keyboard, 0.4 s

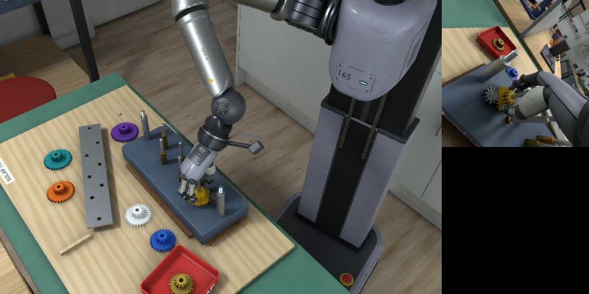R -42 793 600, 0 100 1, -71 0 -70, 28, tips 12 18 104, 21 59 105, 4 60 105, -8 36 48. Base. Camera 1730, 0 74 68, 100 -1 0

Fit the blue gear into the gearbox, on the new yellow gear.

> a4 r66 s4 e3 z8 index -1 1 0 middle 1 0 0 ring 0 -2 5
